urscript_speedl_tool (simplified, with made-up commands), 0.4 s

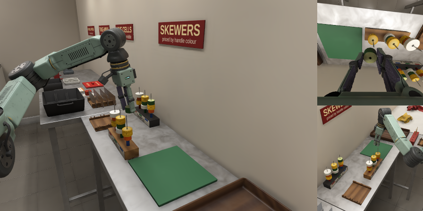R -110 273 735, 15 98 10, -56 0 83, 34. Camera 489, 0 35 94, 100 0 0

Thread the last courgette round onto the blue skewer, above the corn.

speedl(in_tool([0.023, 0.019, 0.004, 0.00, 0.00, 0.00]), a=5)
rq_move(188)
